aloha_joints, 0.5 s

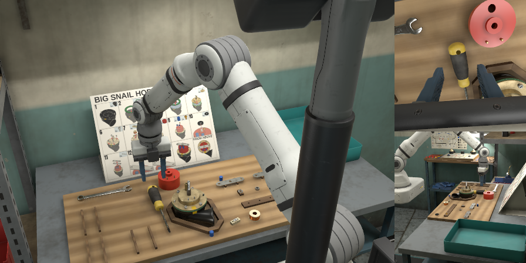R joints -20 41 91 0 48 -154, 613 202 965, -1 0 -100, -10 -99 1, 50. Torso joints 565. Base. Camera -400 420 1704, 82 -29 -50, -34 -94 -1
[-0.351, 0.723, 1.589, -0.001, 0.840, -2.690, 0.45, 0.565, 0.000, 0.000, 0.000]

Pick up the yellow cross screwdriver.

[-0.355, 0.744, 1.585, -0.001, 0.822, -2.772, 0.45, 0.565, 0.000, 0.000, 0.000]
